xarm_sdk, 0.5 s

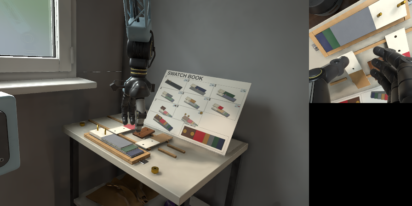R 702 119 884, -1 -1 -100, 61 80 -1, 52, tips 0 -39 176, 30 37 178, 0 36 178, -30 36 178. Camera 70 -338 1158, 83 50 -24, 53 -84 9
arm.set_servo_cartesian([702.4, 118.7, 883.7, -179.4, -0.2, 142.7])
arm.set_gripper_position(291)
arm.move_thumb(0.0, -39.1, 175.7)
arm.move_index(30.3, 36.8, 177.8)
arm.move_middle(0.0, 36.3, 178.3)
arm.move_ring(-30.3, 36.3, 178.0)

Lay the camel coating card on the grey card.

arm.set_servo_cartesian([721.7, 73.7, 863.4, -179.8, -0.5, 169.7])
arm.set_gripper_position(290)
arm.move_index(30.3, 36.9, 177.8)
arm.move_middle(0.0, 36.1, 178.2)
arm.move_ring(-30.3, 36.4, 178.0)
